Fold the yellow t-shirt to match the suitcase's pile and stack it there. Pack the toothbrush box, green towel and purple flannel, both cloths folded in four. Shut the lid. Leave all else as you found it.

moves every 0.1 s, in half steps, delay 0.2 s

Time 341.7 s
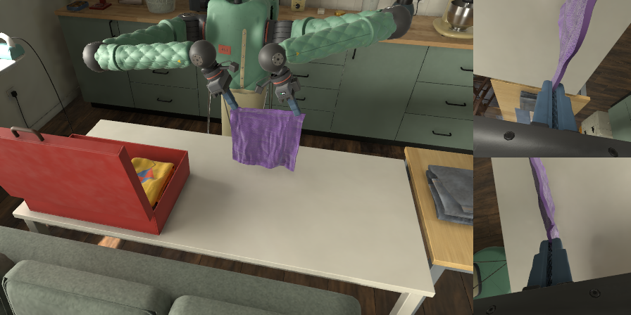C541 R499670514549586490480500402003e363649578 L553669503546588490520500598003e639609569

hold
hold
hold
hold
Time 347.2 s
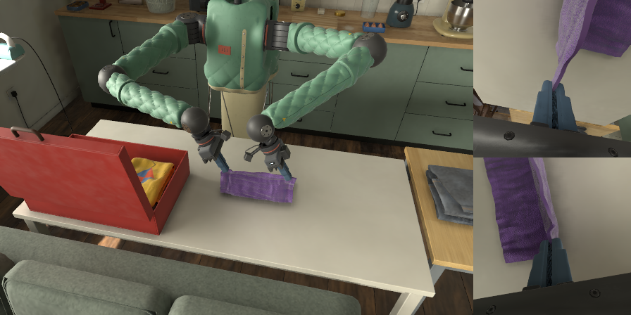C541 R492711477545589489481498402003e376669570 L546710466548587488520502598003e616626547

R504504532478500505500 L506506534480500505500e525506512
R506508534480500505500 L506510536480500505500e525506512
R506510534480500505500 L506512536480500505500e525514510
R504514534480500505500 L506514536480500507500e525516510
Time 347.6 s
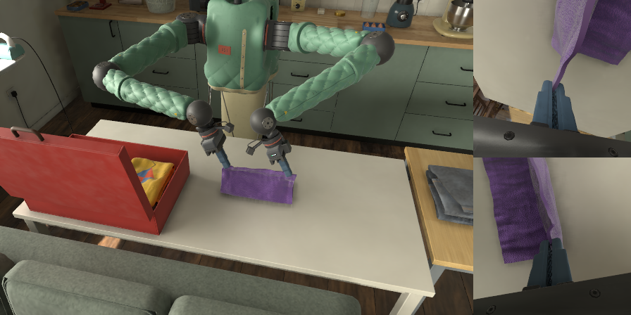C541 R493712483542587475481482404003e370667574 L547712473545586475520517596003e624626551

R504518534482500505500 L506516536482500507500
R504520532482500505500 L504518534482502505500
R504522530482500505500 L506522534482502505500
R502524528484500505500 L506522532484502507500
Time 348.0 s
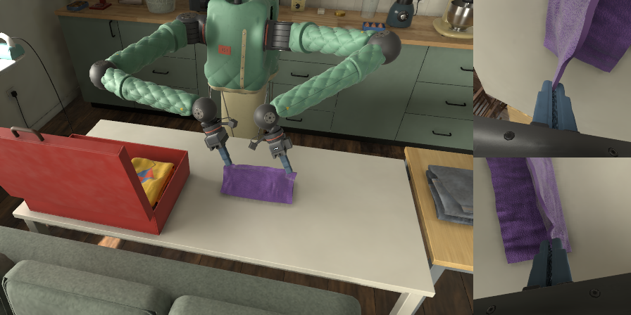C541 R494716490539585464482469407003e366667576 L549716480541584464519531593003e632627556

R504524526484500505500 L506522532484500507500
R503524524484502505500e498514502 L504524530484500507500
R503526524484502505500 L504526528484502507500
R501526522486502505500 L504528526486502505500
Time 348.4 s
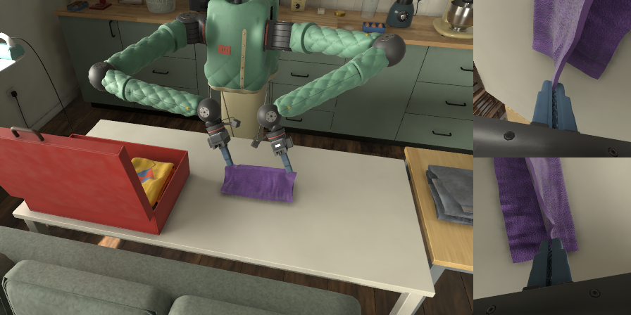C541 R495722495536581454483457411003e363670578 L550721487537581454518543589003e638631559

R501532522486500505500 L504530526486502505500e506522500
R501530520488500505500 L503530524488502505500
R501530520490502505500 L503530522490502505500
R501530516490502505500 L503528520490502505500e510542501
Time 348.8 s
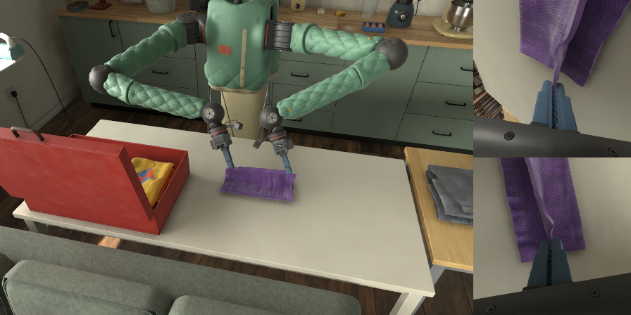C541 R496729499532577445484448416003e362673579 L551728492533577445517552584003e642636561

R501526514492502502500 L503524516492500504500e512554501
R501518510494500502500 L501518512494500502500e510544499
R500512508494500502500 L501512510496502502500
hold
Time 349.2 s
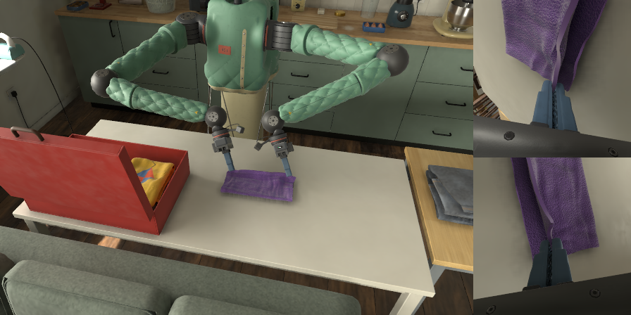C541 R496735502530575441484443420003e363679579 L552734495530575441516557580003e646643563

L498500504498500500500
hold
hold
R498498502500500500510 L500496500500500500510
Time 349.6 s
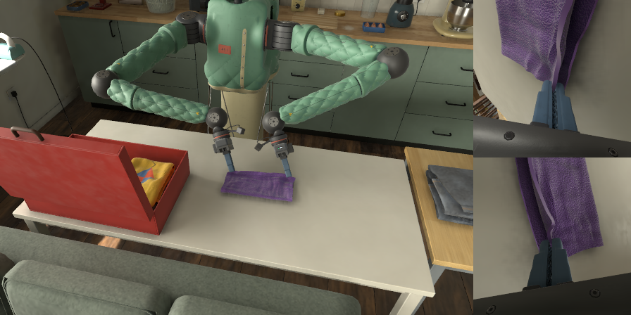C541 R496736503529574439485441421003e363680580 L552736496529574439516559579003e647646564

hold
R498496502
hold
R500496502500500500505 L498496504500500500505
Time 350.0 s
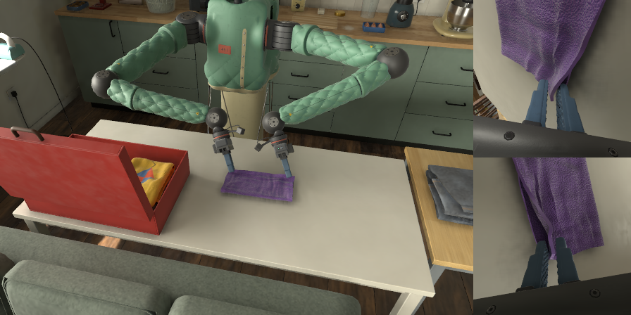C541 R496736503529574439485441421013e363680580 L552736496529574440516559579013e647646564

hold
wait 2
R498496504
R501492512 L501492512
R503486522500502500503 L503486522500500500503
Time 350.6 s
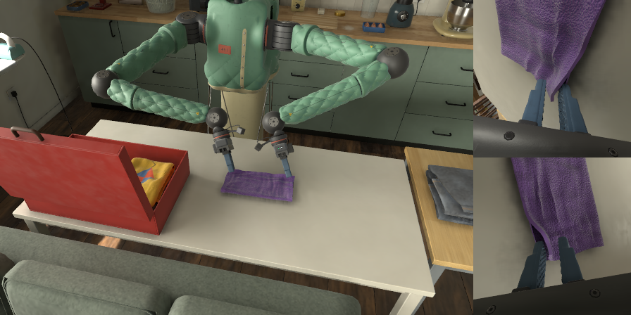C541 R496736503529574439485441421018e363680579 L552736496529574440516558580018e647646564

R504474530506506498500 L506474532504502502500
R504464532514510497505 L506464536508502503505
R502454526520516497500 L504454532514502505500
R499452518524522495500 L502448526518504505500e515476519
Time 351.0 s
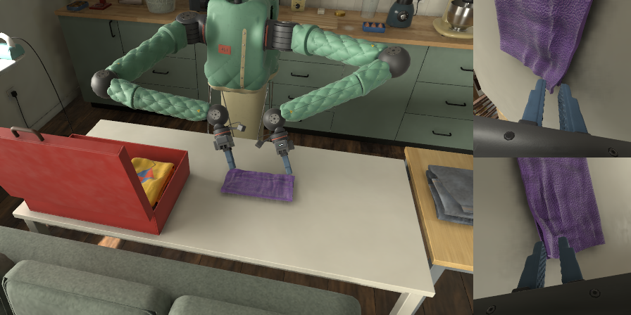C541 R497734507528575440483443420020e363679580 L553734500528575440516558580020e650645566

R497456508524526493500 L503454520516502507500
R496466502523528491504e515488487 L503460514512498507504
R496472496521530489500e519492487 L503466510510496507500
R496474494521530489500 L505468510510496507500
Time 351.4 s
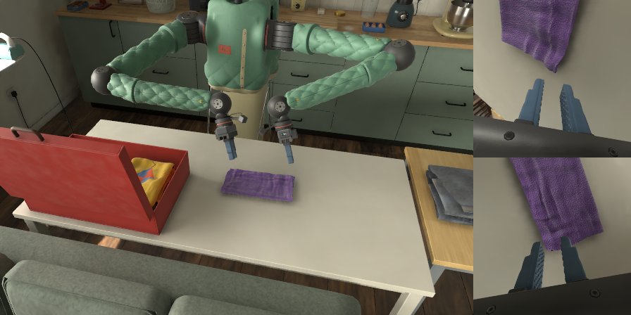C541 R497725510523583449468457416023e365674577 L554724505524582448515549586023e655641572

R496474492519530489500 L505470510511496509500
R496476492519530491504 L505470510511496509504
R495478490521528491500 L504472508510496507500
R495482488521528489500 L506474508512496507500
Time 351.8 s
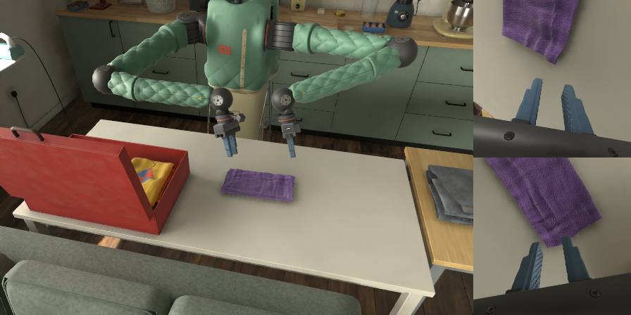C541 R497720509520588458447473419027e367673575 L555718507520587456510543590027e658640576

R495486488519528489500 L504476506510496507500
R495488488519530489504 L504474504510496507505
R495490488519530491500 L506472502510496507500
R493494488519530491500 L506470502510496507500e502492504
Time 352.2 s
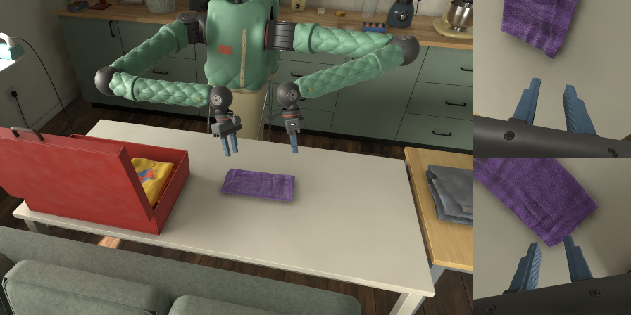C541 R496717506519593468430490429031e370674574 L556713508516592464505536593031e661639579

R493496488518532493500 L506472502512494507500e498490500
R493496488516534497503 L504470502512494507503
R495498488514534499500e527498484 L504470500512494507500
R495498488514534499500 L504470502512494505500
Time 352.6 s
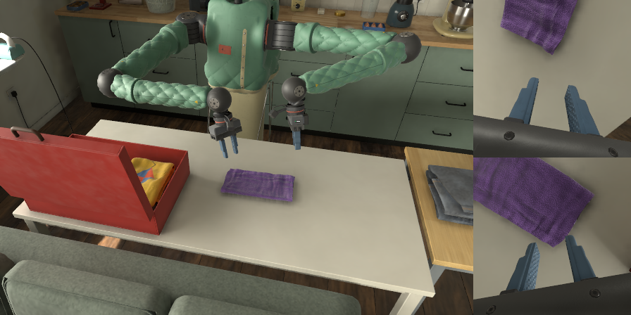C541 R495716503519595477415504447035e373675573 L558708508511595472500528596036e662637581

R493500488514534499500 L506472502512492505500
R493502486514534499500 L506470502512492505503
R493504486514534499500 L506470502512494505500
R493504486514534499503 L506470500512494505500
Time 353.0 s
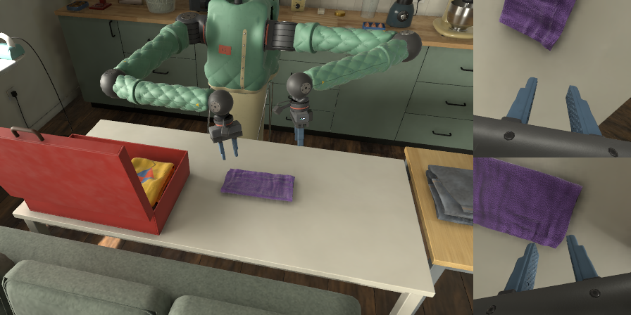C541 R494716500514598483405509470038e376674570 L559703507508598481494519598039e663636582

R493506486514534499500 L506470502514494507500
R493508484514532499504 L506470502512494507503
R493508484514530499500e527506488 L506470502510494505500e492494493
R495508488512526499500 L504474502510494503500e491492491
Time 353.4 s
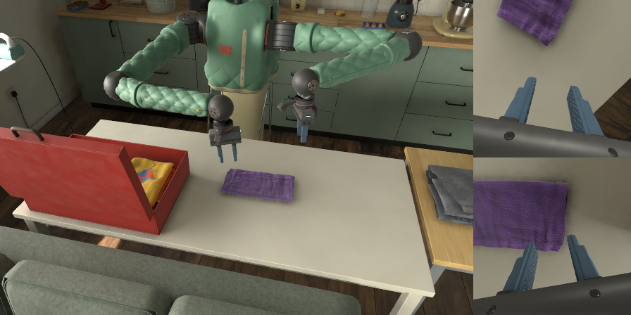C541 R493718497511599490401511496041e380676569 L561697507504600491489509599042e663636583

R496506492508520500500 L502480502508496503500e491494491
R496504494506514500500 L502488502506498502500
R496500498502508500500
L498494502500500500500
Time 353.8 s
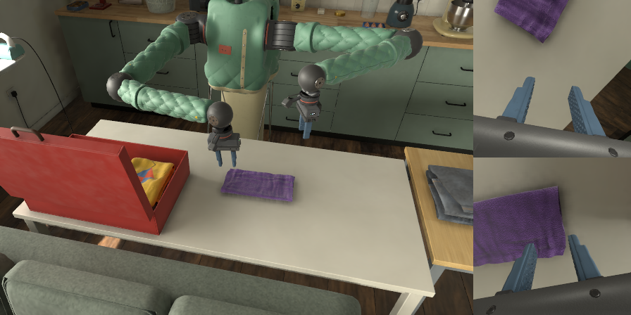C541 R492720493511599497402511516042e383677567 L562692507501600499485501599045e663634583

hold
hold
R498504502
R500514502
